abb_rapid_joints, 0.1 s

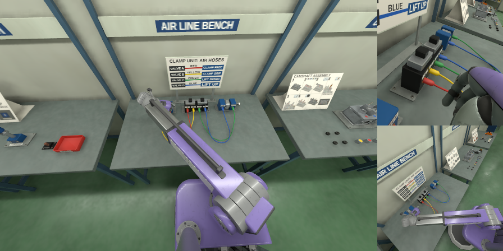R joints -37 86 193 -41 -93 134, 677 294 153, 37 0 -93, 1 -100 0, 13, tips 17 25 104, 17 71 105, 7 35 84, -8 31 76, -18 32 69. Torso joints 707. Base. Camera 27 169 855, 57 -3 -82, -5 -100 0
MoveAbsJ [-36.9,85.5,193.4,-41.4,-93.5,134.3], vmax, fine, tool0;
g_MoveTo 12.8;
Set_thumb [16.9,24.8,104.2];
Set_index [17.1,70.7,105.1];
Set_middle [6.8,34.6,84.4];
Set_ring [-8.4,30.5,76.4];
Set_little [-18.2,31.7,68.9];
Set_torso [706.8];
Set_base [0.0,0.0,0.0];

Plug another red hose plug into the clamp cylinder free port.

MoveAbsJ [-37.4,86.9,184.9,-41.5,-95.1,133.9], vmax, fine, tool0;
g_MoveTo 12.6;
Set_thumb [17.2,25.0,103.8];
Set_index [16.9,70.9,104.9];
Set_middle [5.8,35.4,86.1];
Set_ring [-9.1,31.2,77.6];
Set_little [-18.0,32.5,70.6];
Set_base [0.0,0.1,0.0];
